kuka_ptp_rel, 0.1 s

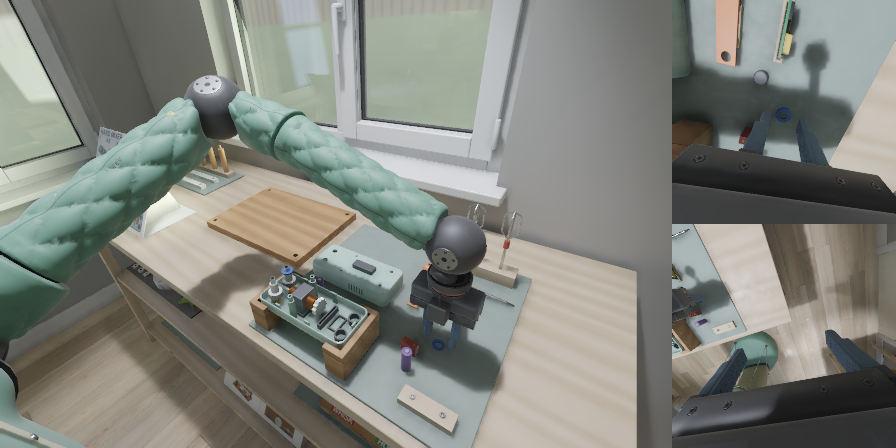R joints -3 118 22 115 -57 93 -148, 564 -478 317, 0 0 -100, 0 -100 0, 110. L joints 113 8 -112 101 110 -69 90, 662 -185 40, 0 0 -100, 9 -100 0, 37. Torso joints 452. Base. Camera 263 -335 553, 60 59 -54, 67 -74 -7

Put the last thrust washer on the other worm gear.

L: PTP_REL {A1 -0.35, A2 -0.04, A3 -0.22, A4 0.01, A5 -0.38, A6 0.25, A7 0.10}
